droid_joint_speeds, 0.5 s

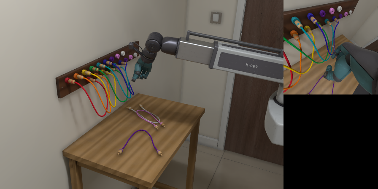R joints -12 98 119 -18 -75 90, 736 116 267, 26 40 -88, 39 -87 -29, 11, tips 17 26 104, 17 69 105, 6 35 84, -9 31 75, -18 32 67. Torso joints 703. Base. Camera 188 1267 784, 36 -83 -42, -91 -40 1

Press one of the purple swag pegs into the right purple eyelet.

[-0.01, -0.27, -0.136, 0.40, 0.54, -0.95, 0.88, 0.000, 0.000, 0.000, 0.000, 0.000, 0.000, -0.001, 0.003, 0.007, 0.001, 0.000, 0.003, -0.001, -0.001, 0.006, 0.000, 0.000, 0.000, 0.000]
